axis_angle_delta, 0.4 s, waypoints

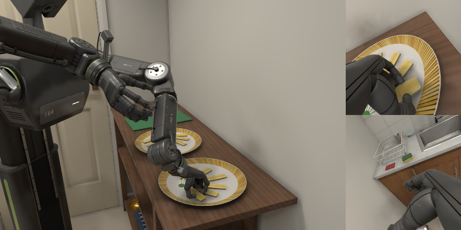R 533 -128 1205, 73 53 -43, 47 -85 -25, 81, tips 13 -10 103, 18 89 104, 3 90 105, -11 90 102, -24 88 86. L 581 61 831, 18 -10 -98, -48 -88 0, 11, tips 14 -22 91, 15 -54 93, 5 -38 54, -8 -35 48, -18 -35 44. Base. Camera 851 -660 1379, -41 85 -33, 90 43 -3

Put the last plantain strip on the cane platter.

right position: 0.0 0.0 0.0; rotation: -0.64 -0.76 -0.12 0.1
left position: 0.0 0.0 -0.3; rotation: -0.29 -0.92 -0.28 0.1; gripper: 0.0; thumb: 0.0 -0.3 -0.2; index: 0.1 0.7 -0.3; middle: 0.0 0.0 0.0; ring: 0.0 0.1 0.1; little: 0.0 0.0 0.0
base: 0.0 0.0 0.0
